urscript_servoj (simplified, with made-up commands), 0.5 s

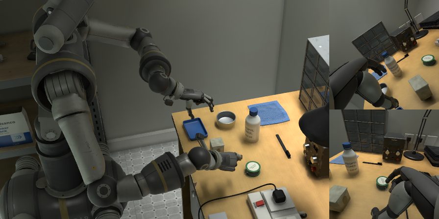R joints 25 49 -11 98 65 -48 31, 616 -302 102, 11 58 -81, 98 -19 0, 42, tips 13 3 98, 12 76 99, 5 37 62, -9 33 55, -18 32 50. L joints 77 15 -87 108 8 -86 95, 581 -101 157, 28 -19 -94, -96 -2 -29, 62, tips 12 -2 105, 20 -76 106, 6 -77 105, -8 -34 56, -17 -32 50. Torso joints 215. Camera 263 -1421 1352, 10 75 -65, 98 -19 -6
right: servoj([0.4285, 0.8553, -0.1871, 1.7082, 1.1258, -0.8302, 0.5462])
right: rq_move(124)
right: set_thumb([0.013, 0.003, 0.098])
right: set_index([0.012, 0.076, 0.099])
right: set_middle([0.005, 0.037, 0.062])
right: set_ring([-0.009, 0.033, 0.055])
right: set_little([-0.018, 0.032, 0.050])
left: servoj([1.3493, 0.2551, -1.5192, 1.8850, 0.1474, -1.4997, 1.6591])
left: rq_move(60)
left: set_thumb([0.012, -0.002, 0.105])
left: set_index([0.020, -0.076, 0.106])
left: set_middle([0.006, -0.077, 0.105])
left: set_ring([-0.008, -0.034, 0.056])
left: set_little([-0.017, -0.032, 0.050])
set_torso([0.215])

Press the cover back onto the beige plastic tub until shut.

right: servoj([0.4285, 0.8550, -0.1875, 1.7083, 1.1243, -0.8304, 0.5471])
right: rq_move(123)
right: set_thumb([0.012, 0.003, 0.099])
left: servoj([1.3462, 0.2716, -1.5194, 1.9123, 0.1289, -1.5048, 1.6670])
left: rq_move(61)
left: set_thumb([0.012, -0.003, 0.104])
left: set_index([0.020, -0.076, 0.105])
left: set_ring([-0.008, -0.034, 0.055])
